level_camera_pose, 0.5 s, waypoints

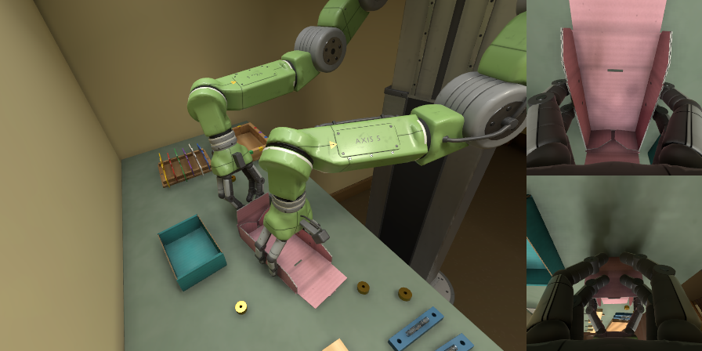R -94 425 479, 19 95 -24, 78 0 62, 14, tips 18 -15 146, 18 15 147, -18 16 147, -18 -16 147. L -4 468 363, -7 99 8, -78 0 -62, 98, tips 18 58 148, 18 -56 148, -18 -56 148, -18 57 148. Base. Camera 491, -7 59 80, 99 13 0
R477606370519595476578500562014t500500500i500500500m500500500r500500500 L499617341493599508422500438098t500500500i500500500m500500500r500500500 B500500500

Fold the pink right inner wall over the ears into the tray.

R481610364519595476578500562015 L499617341493599508422500438083t500489501i500518501m500520501r500478501
